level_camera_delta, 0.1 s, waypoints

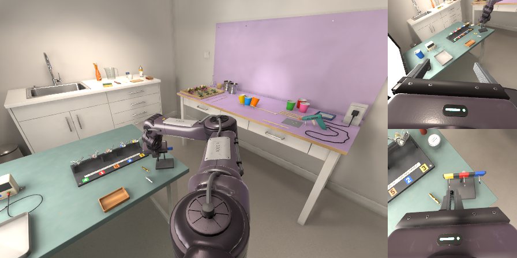R -190 537 719, -8 83 55, 99 0 15, 7. L -421 253 -81, -18 39 90, 95 32 5, 110. Camera 632, 0 47 88, 100 0 0

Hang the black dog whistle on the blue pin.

R511498498501500500494 L500500500500500500500
